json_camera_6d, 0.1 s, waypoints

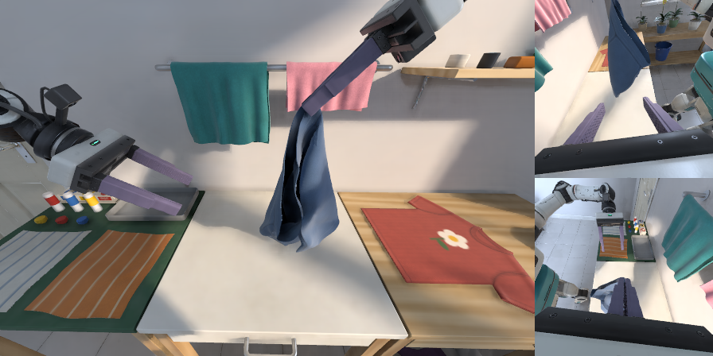R 74 -122 298, -67 55 50, 17 -54 83, 3. L -180 28 367, 78 46 42, 13 54 -83, 88. Base. Head 0 33. Camera 1314, 0 -84 -55
{"right": {"position": [0.074, -0.122, 0.298], "rotation": [-0.721, -0.639, -0.270, 0.169, -0.539, 0.825], "gripper": 0.003}, "left": {"position": [-0.180, 0.028, 0.367], "rotation": [0.610, -0.704, -0.365, 0.132, 0.544, -0.829], "gripper": 0.088}, "base": [0.000, 0.000, 0.000], "head": [0.000, 0.578]}

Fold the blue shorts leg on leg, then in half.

{"right": {"position": [0.065, -0.126, 0.304], "rotation": [-0.709, -0.669, -0.223, 0.246, -0.530, 0.812], "gripper": 0.002}, "left": {"position": [-0.169, 0.033, 0.354], "rotation": [0.588, -0.743, -0.320, 0.240, 0.538, -0.808], "gripper": 0.085}, "base": [0.000, 0.000, 0.000], "head": [0.000, 0.596]}
